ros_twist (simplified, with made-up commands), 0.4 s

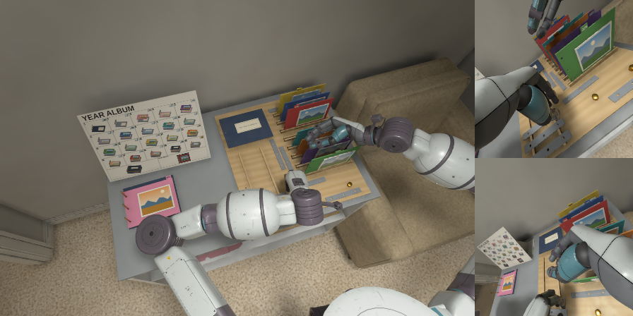R 733 -117 231, -10 90 -43, 92 -8 -38, 12, tips 22 42 153, 30 75 155, 6 74 154. L 614 -37 89, 1 -2 -100, -100 9 -1, 13, tips 21 -42 153, 30 -75 154, 6 -75 154. Base. Camera 320 239 1080, 43 -9 -90, -22 -98 0

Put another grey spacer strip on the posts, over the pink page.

right_twist: {linear: {x: 0.031, y: -0.227, z: 0.068}, angular: {x: 0.16, y: -0.38, z: 0.11}}
right_gripper: {position: 0.012}
right_thumb: {thumb_x: 0.000, thumb_y: 0.000, thumb_z: 0.000}
right_index: {index_x: 0.000, index_y: 0.000, index_z: 0.000}
right_middle: {middle_x: 0.000, middle_y: 0.000, middle_z: 0.000}
left_twist: {linear: {x: -0.036, y: -0.231, z: -0.010}, angular: {x: 0.00, y: 0.01, z: 0.17}}
left_gripper: {position: 0.013}
left_thumb: {thumb_x: 0.000, thumb_y: 0.000, thumb_z: 0.000}
left_index: {index_x: 0.000, index_y: 0.000, index_z: 0.000}
left_middle: {middle_x: 0.000, middle_y: 0.000, middle_z: 0.000}
cmd_vel: {linear: {x: 0.000, y: 0.000}, angular: {z: 0.000}}
